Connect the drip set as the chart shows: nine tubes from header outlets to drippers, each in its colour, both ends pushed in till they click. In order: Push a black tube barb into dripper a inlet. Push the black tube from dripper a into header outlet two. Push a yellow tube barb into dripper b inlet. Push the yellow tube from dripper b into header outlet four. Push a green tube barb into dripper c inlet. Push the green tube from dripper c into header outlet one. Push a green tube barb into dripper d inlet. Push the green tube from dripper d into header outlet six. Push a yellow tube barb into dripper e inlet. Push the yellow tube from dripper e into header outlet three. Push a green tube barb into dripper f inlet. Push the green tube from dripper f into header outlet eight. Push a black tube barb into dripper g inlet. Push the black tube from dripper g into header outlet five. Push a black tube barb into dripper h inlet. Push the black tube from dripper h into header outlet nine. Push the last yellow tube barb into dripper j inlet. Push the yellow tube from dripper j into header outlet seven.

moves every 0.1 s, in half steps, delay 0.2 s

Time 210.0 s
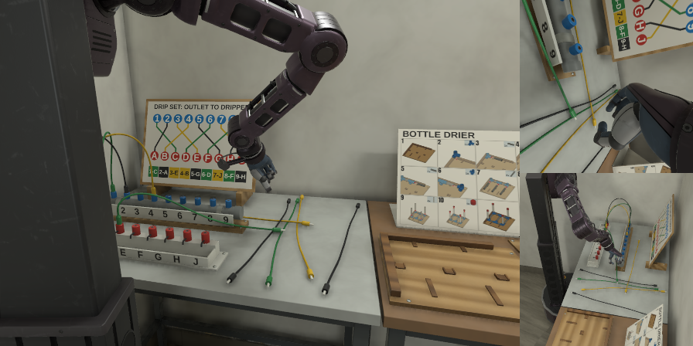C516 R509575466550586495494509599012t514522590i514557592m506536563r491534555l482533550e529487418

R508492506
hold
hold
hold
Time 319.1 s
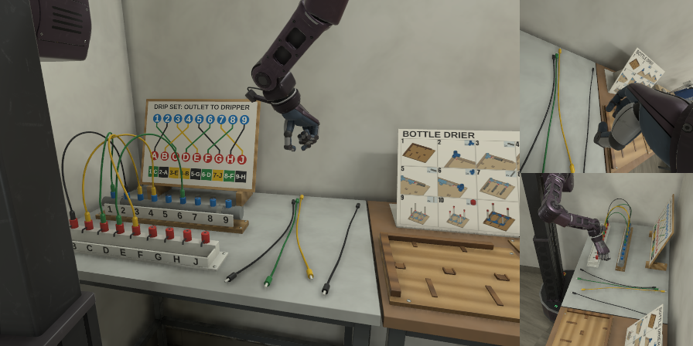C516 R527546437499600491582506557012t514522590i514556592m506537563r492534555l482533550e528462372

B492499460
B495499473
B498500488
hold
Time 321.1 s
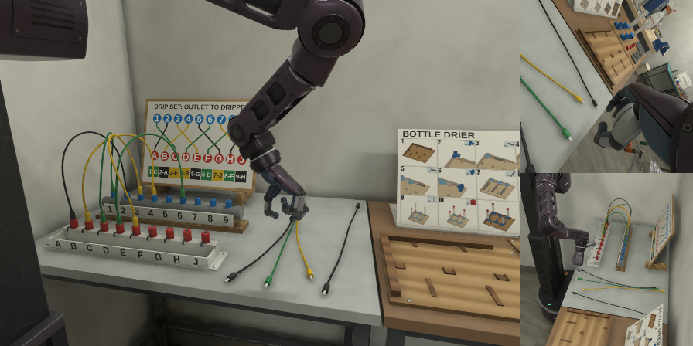C516 R509578408483597482598514483012t514522590i514556592m506537563r492534555l482533550e523487384

R480556493474516498500e460536571
R492552494468510496500e454538571
R500544494464506496500e450536569
R504534496464502496500e448530563
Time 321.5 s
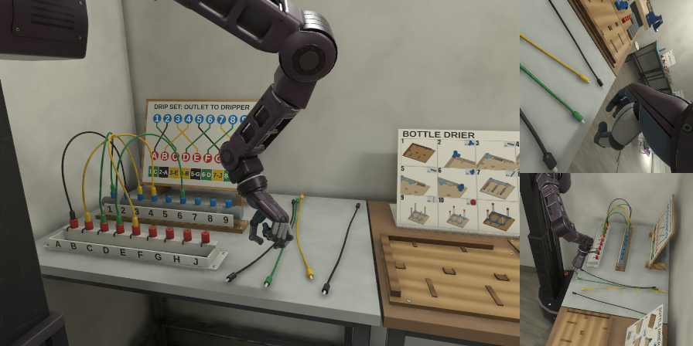C516 R503592406480592467593508465012t514522590i514556592m506537563r492534555l482533550e515495398

R502524498478500497500e459522545
R498516500492500498500e477512523
R498510498
R500506498
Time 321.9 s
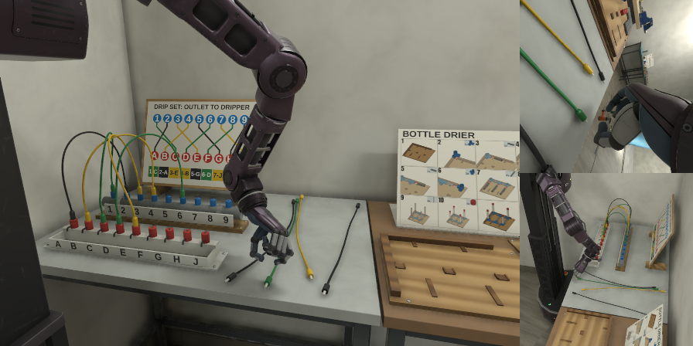C516 R503598405480586452593500463012t514522590i514556592m506537563r492534555l482533550e507500408

hold
hold
hold
R498500500
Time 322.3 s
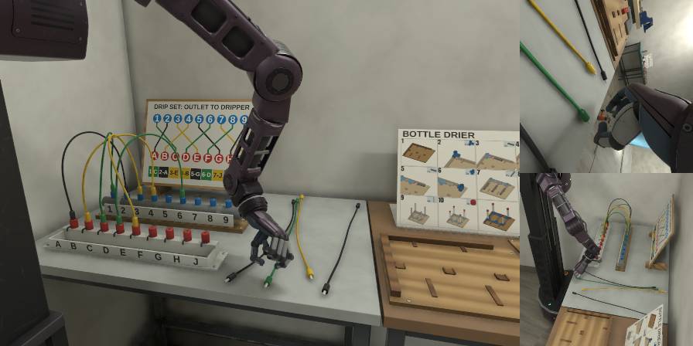C516 R503599405481586452593500463012t514522590i514556592m506537563r492534555l482533550e506501408

R498500500
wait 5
R498498498
hold
hold
hold
R498526506500492498500
R499552510500486498500
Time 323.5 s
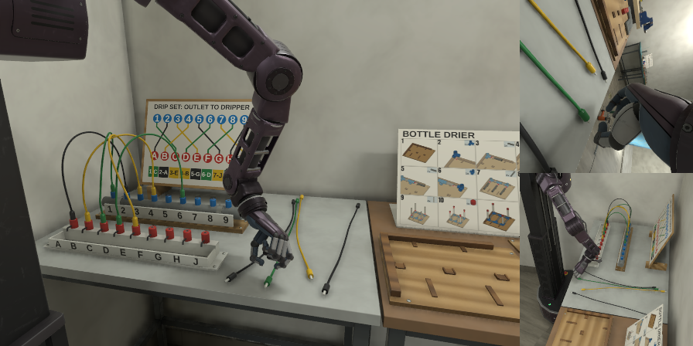C516 R503599404481586453593500463012t514522590i514556592m506537563r492534555l482533550e506501408

R496550506500488498500
R496534502
R498518500
R500510500
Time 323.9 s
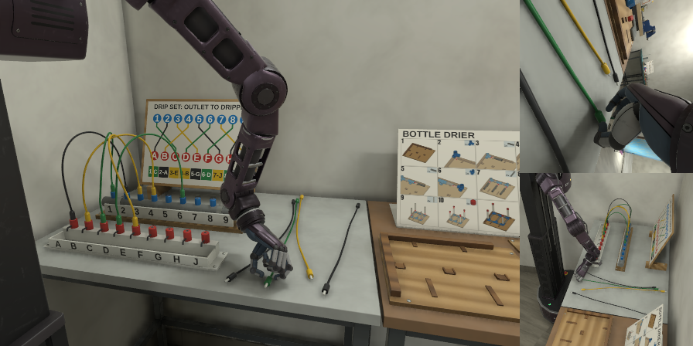C516 R503608406485586451595499470012t514522590i514556592m506537563r492534555l482533550e498508409

hold
hold
hold
Rt501505500i501495500
hold
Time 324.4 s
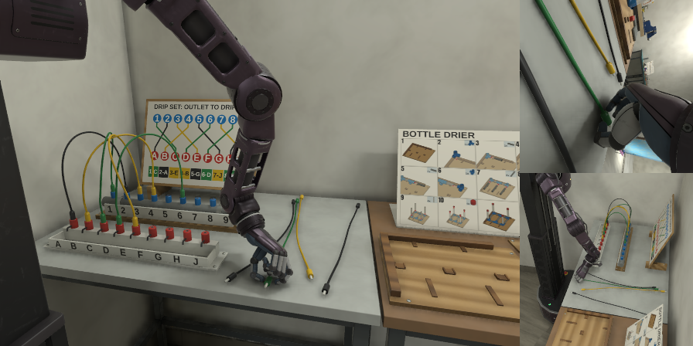C516 R504609406485586451595499470012t514522590i514556592m506537563r492534555l482533550e497509408

Ri500495500
Rt500502500i500495500
Ri501495500
Rt500501500i501495500
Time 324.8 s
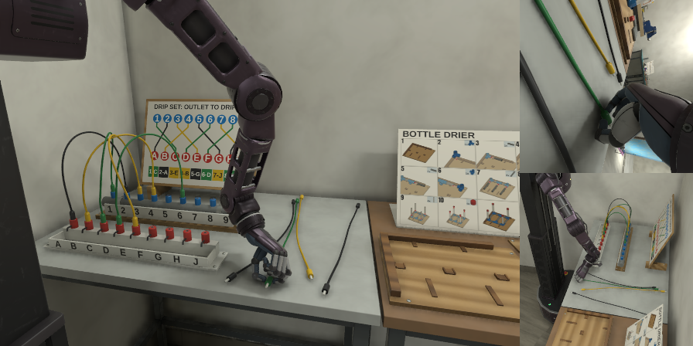C516 R504609406485586451595499470005t515527590i515551592m506537563r492534555l482533550e497509408

Rt500502498i501496498m500500499l500500499
Rt501508495i501493495m500500497r500500498l500500498
Rt501512493i502489492
Rt501507497i501493496m500500497r500500497l500500498
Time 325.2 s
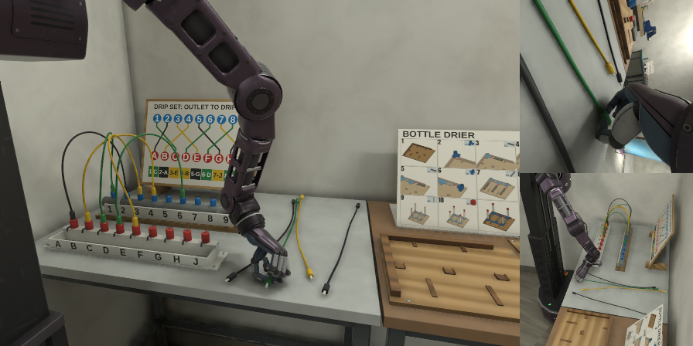C516 R504609406485586451595499470003t515527590i516548591m506537561r492534555l482533549e497509408

Rt500503499i500497498m500500497l501500498
Rr500500498
Rt501503499m500500497r500500498l500500498
R498496500t501505499i501494498r500500498l500500498
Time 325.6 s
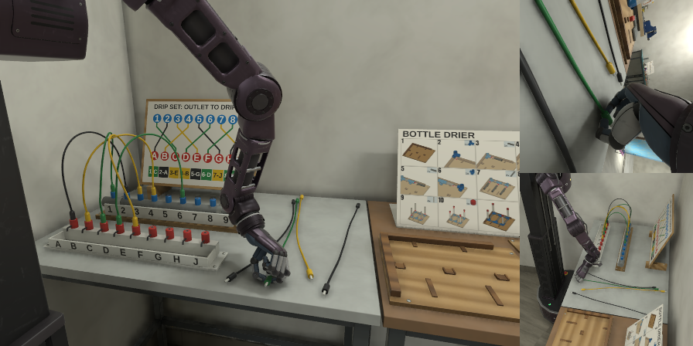C516 R504609406485586451595500470003t515528589i515549591m506537558r492534552l483533547e497509408

R496482500502500500500
R496462500508500502500m500500498r500500498l500500498
R494446502516502503500e556444495
R492436504524504505500t501507497i502493496m500500498r500501498
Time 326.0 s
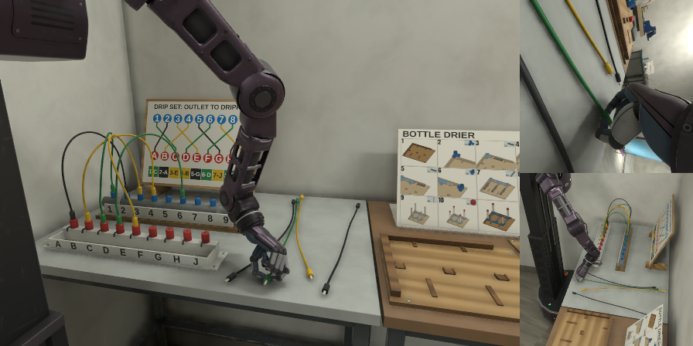C516 R503604406484588455595501470003t515527590i515548592m506537555r492533549l482533544e501506408

R488430505530504506500t501508496i502492495m500501498l500501499
R484428507534504506500t501510496i502490495
R481434509535502510500t501511495i501489494r500501499
R479444511535498512500t502512495i501488493l500501499
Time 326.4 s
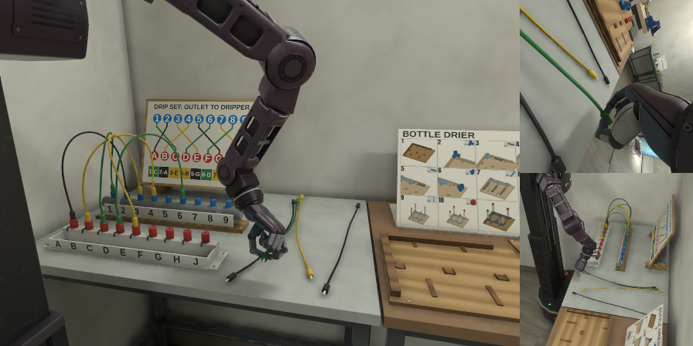C516 R501590408480595476594512469002t515528590i518548592m506538553r492534548l482534543e515492403

R479456513533492516500t502512494i499488492e536468440
R479468513529488518500t503512494r499501499e528482434
R477474515529484518500e522490431
R477476517529484518500e516494433
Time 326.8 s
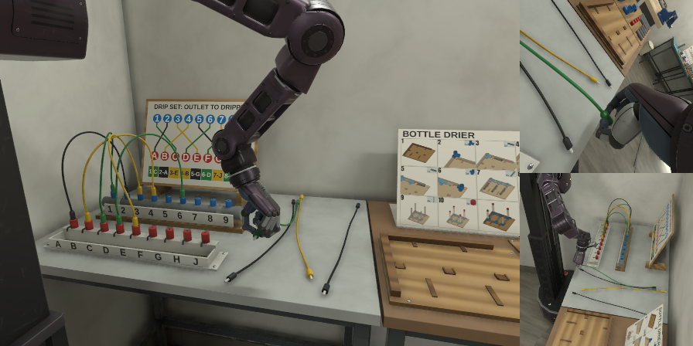C516 R496582412470595496594529480002t515528590i516548592m506538552r492535547l482535542e522485391

R475476518531484520500
R477476517531484520500
R477478519529482520500
R477478519529482518500
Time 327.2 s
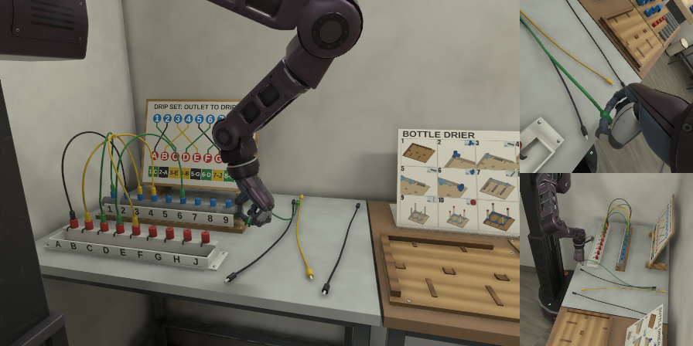C516 R491577416456589512590544499002t516528590i517548592m506538552r491536547l482535542e525483379

R475478518529484518500
R477478517529484520500
R477480517529482520500
R477480517531482520500
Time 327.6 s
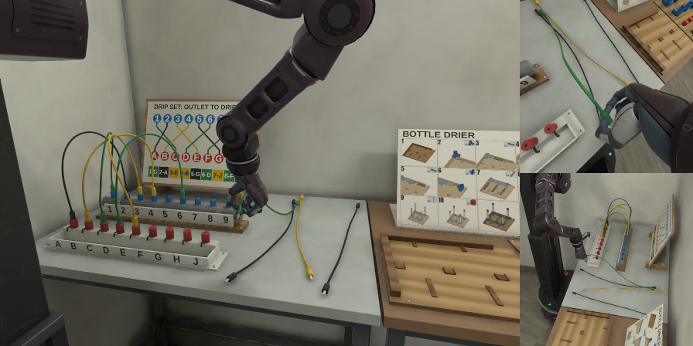C516 R487572420445580522583553517002t516528590i517548592m506538552r491536547l482535542e527480372

R477480519531484520500
R477478521529484518500e496504466
R475480522529484518500e496508466
R475482520529484518500e494512470
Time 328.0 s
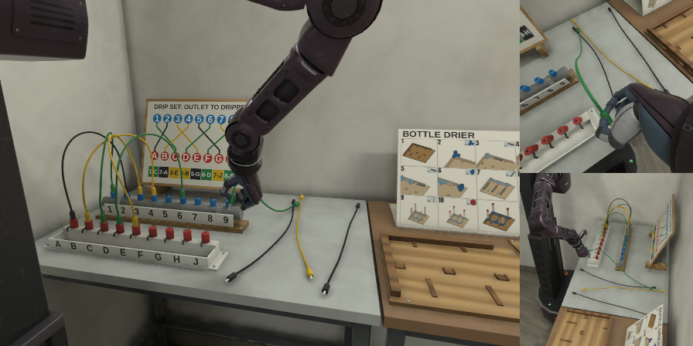C516 R482568424431566530572558539002t516528590i517548592m506538552r491536547l482535542e526479366

R471486520529480516500e493518476
R467492522527476514500t501511495i501489493e487530479
R459500523525474511500t501509496i501490494
R453506523523472509500t501508497i500491495r500501500
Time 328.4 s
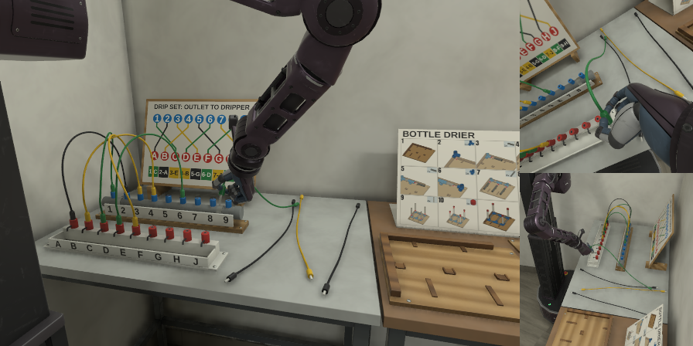C516 R475564429418549530556555562002t516528590i517548592m506538552r491536547l482535542e525483362

R451510523522472505500t501507497i499492495
R449512523524470505500t501505498i500494497
R447514523524470505500i501495497
R447514523522470505500e475548520
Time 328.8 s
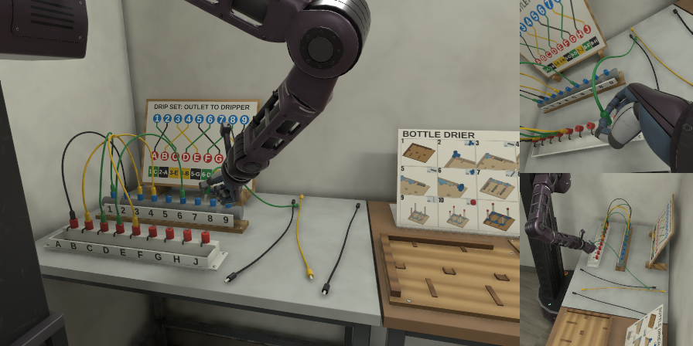C516 R465566433411542519538545581003t516527590i515548592m506538552r491536547l482535542e520494361

R449512525522470505500
R450510527524470503500
R447512525522468503500
R447512523522468505500i501494497
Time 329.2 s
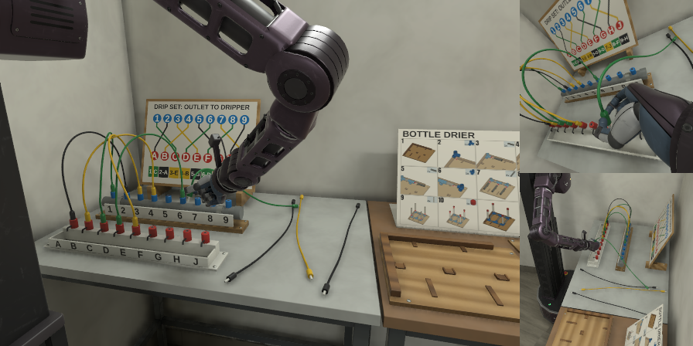C516 R455569437407537507520533592003t517528590i515548592m506538552r491536547l482535542e514504366

R449512523522470505500t500507497i502492496
R449512523522470503500t500509496i502491495
R447516523522470501500t500510496i502490494
R449522521520472501500t500512495i501489493
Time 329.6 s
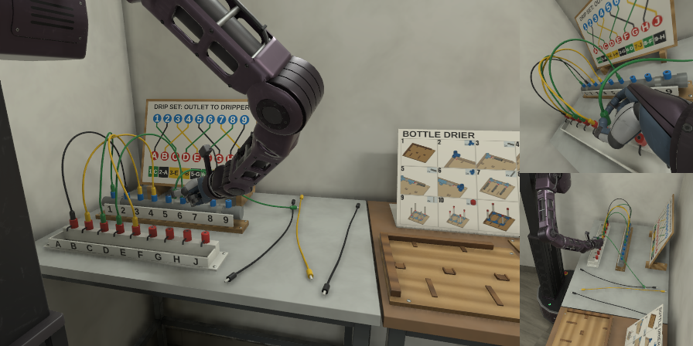C516 R443572441407534490495515599003t516528590i516548592m506538552r491536547l482535542e507512375

R451534519518474497500t500513494i501487492
R455542517516476493500t501512494
R455546513513478489500
R459542511511480487500
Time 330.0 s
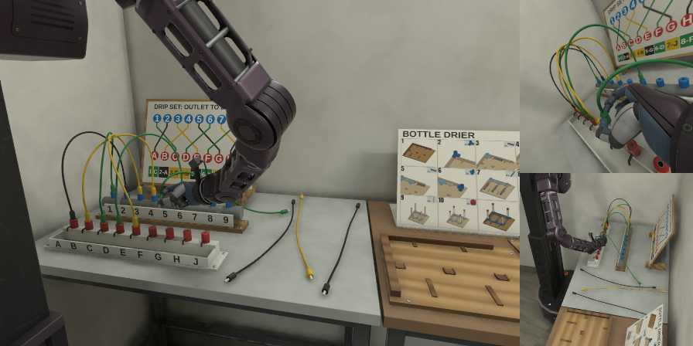C516 R435578444410537479479504598002t515528590i518548592m506538552r491536547l482535542e498519385

R474530508507488490500
R488520503
R498514500t503510495i501489493
R500508500t502506498i500492496
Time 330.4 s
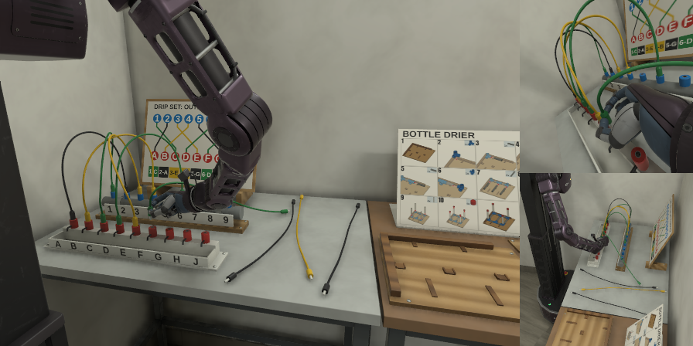C516 R430585446415544473470500595002t515528590i517548592m506538552r491536547l482535542e491522391

R498504500t502505498i501494496
Rt500505498i501494497
hold
hold
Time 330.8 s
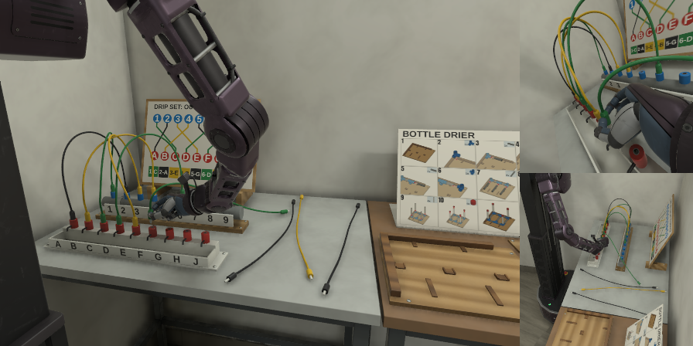C516 R429586446415544473470500595003t517527590i515548592m506538552r491536547l482535542e490523391

hold
hold
hold
R500502500508500498500
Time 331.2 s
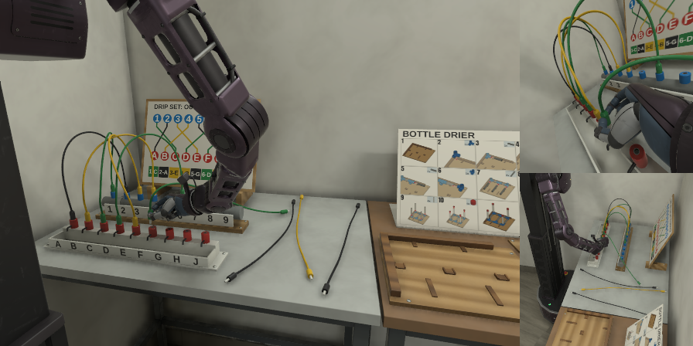C516 R430586446415544473470500595003t517527590i515548592m506538552r491536547l482535542e490523391

R500506500516500495500
R500508500520500493500
R500508500520500493500
R498510500514500497500
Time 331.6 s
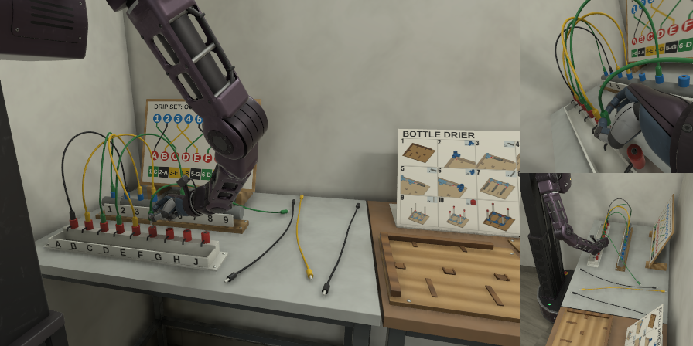C516 R430587446416550478470491595003t517527590i515548592m506538552r491536547l482535542e489523390

R498512500
R498514500
R498514500
R500512498
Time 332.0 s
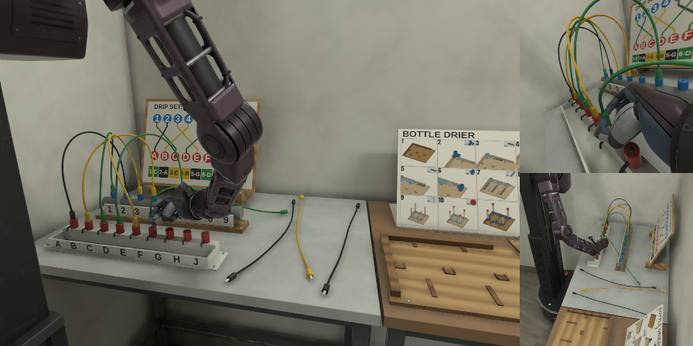C516 R430590446416551480470487594003t517527590i515548592m506538552r491536547l482535542e487525389

R500512498500500498500t499507497i502493496
Rt499508497i502492495
R498506498t499509496i502490494
Rt498511495i501489493
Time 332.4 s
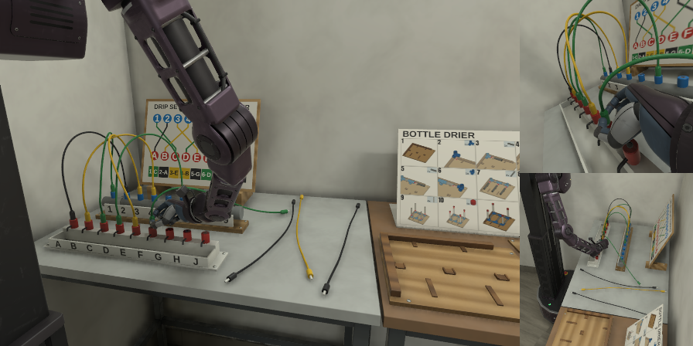C516 R430591446417552480470487594003t518528590i517548591m506538552r491536547l482535542e485525390

Rt499512495i501488493
R498504500t499513494
hold
hold
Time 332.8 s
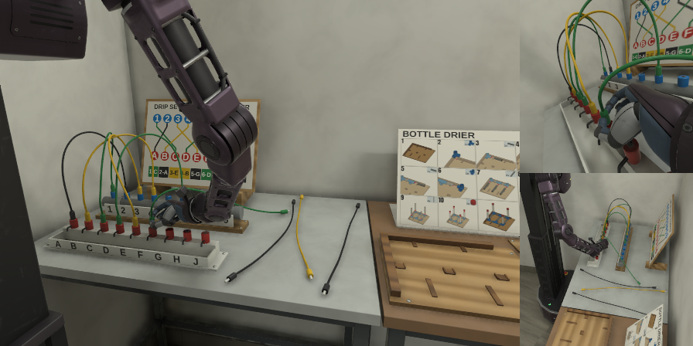C516 R430591446417552480470487594003t517528590i515548591m506538552r491536547l482535542e485526390

hold
R500506496t500518490i504483488
R500508494t500519488i504481486
R502510494
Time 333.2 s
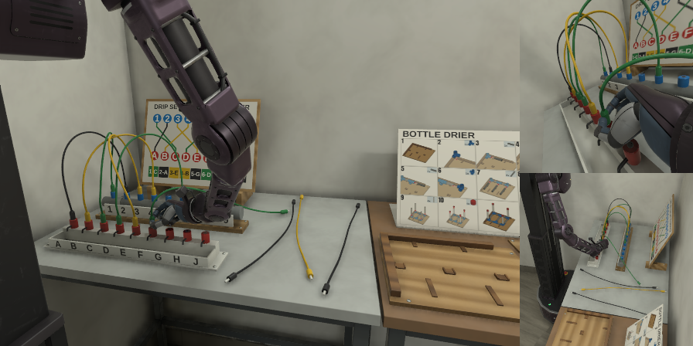C516 R430591446417552480470487594003t517528590i515548591m506538552r491536547l482535542e485526390

R502514494i504481486
R502516496t500519489
R502516496
R502518496i504480485
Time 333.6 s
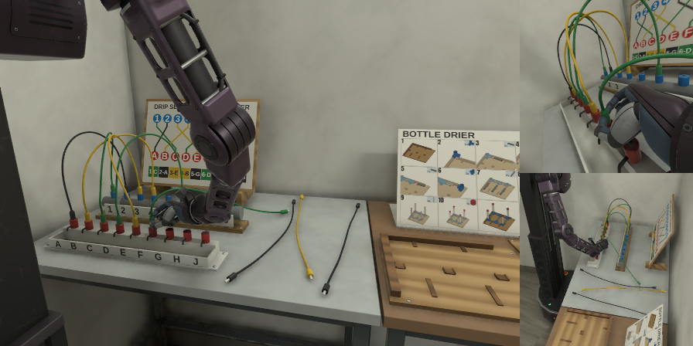C516 R430592446416551480470486594002t518529589i516548591m506538552r491536547l482535542e484526390

R502516496
R502512498
hold
R502512498
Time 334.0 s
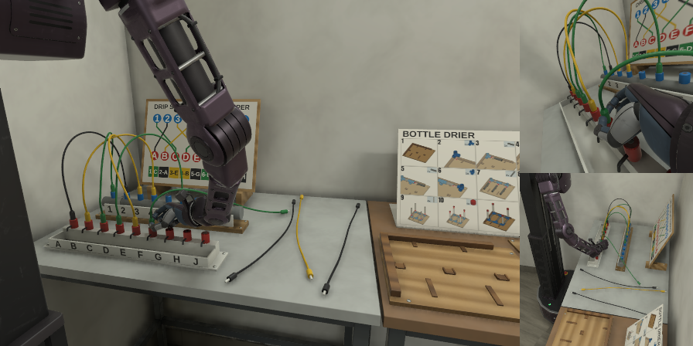C516 R430593446416551480469486594002t518529589i516548591m506538552r491536547l482535542e483526391

hold
hold
Rt499518489i504481487
hold
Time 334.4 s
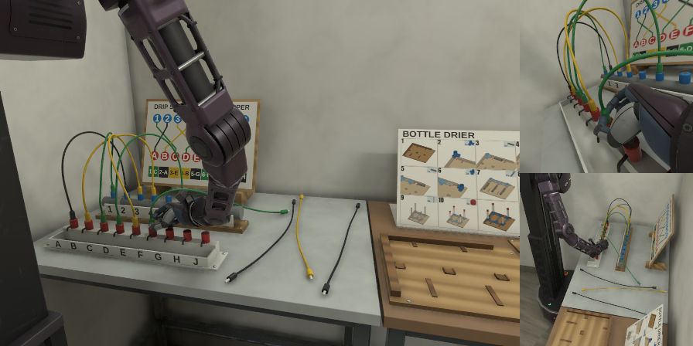C516 R430593446416551480469486594002t519529589i516548591m506538552r491536547l482535542e483526391

hold
R500506500
R498500500
R498498500
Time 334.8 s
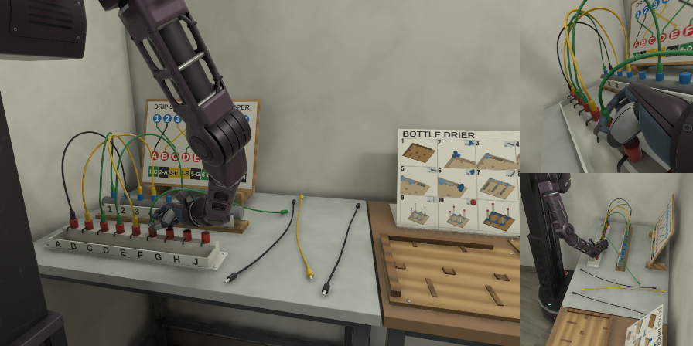C516 R430593446417552480469487594002t518529589i516548591m506538552r491536547l482535542e483526391

hold
hold
Rt500515491i504484489
Rt500506497i502493497
